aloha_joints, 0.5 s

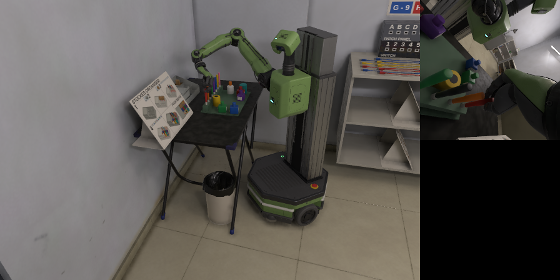R joints -14 128 98 73 40, 436 -283 839, 39 33 -86, -50 86 10, 7, tips 15 36 125, 25 58 126, 6 57 125, -10 41 62. Torso joints 338. Base. Camera 1054 1443 1628, -29 -80 -53, -93 37 -6
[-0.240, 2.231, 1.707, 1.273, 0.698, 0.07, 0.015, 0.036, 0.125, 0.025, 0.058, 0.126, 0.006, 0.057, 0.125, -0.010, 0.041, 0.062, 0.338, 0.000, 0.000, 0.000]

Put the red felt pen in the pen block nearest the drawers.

[-0.132, 2.239, 1.709, 1.263, 0.846, 0.00, 0.017, 0.047, 0.122, 0.023, 0.052, 0.124, 0.006, 0.054, 0.124, -0.010, 0.041, 0.057, 0.338, 0.000, 0.000, 0.000]
